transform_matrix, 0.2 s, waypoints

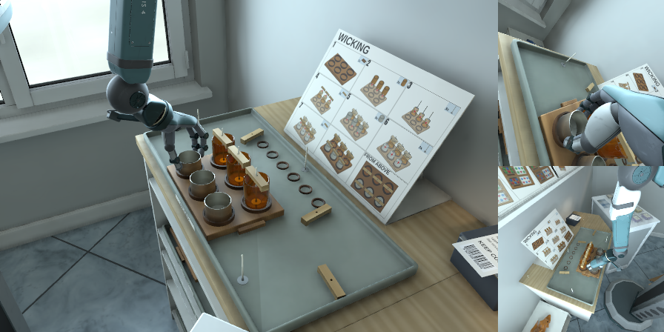R 396 237 61, 14 -9 -99, 69 72 3, 47, tips 15 14 124, 22 75 125, 4 76 125. Camera 426 -598 627, 11 81 -58, 99 -13 0
matrix: -0.711 0.689 0.144 0.396 0.683 0.724 -0.092 0.237 -0.168 0.032 -0.985 0.061; gripper: 0.047; thumb: 0.015 0.014 0.124; index: 0.022 0.075 0.125; middle: 0.004 0.076 0.125

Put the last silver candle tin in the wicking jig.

matrix: -0.710 0.689 0.144 0.396 0.684 0.724 -0.093 0.237 -0.169 0.032 -0.985 0.061; gripper: 0.034
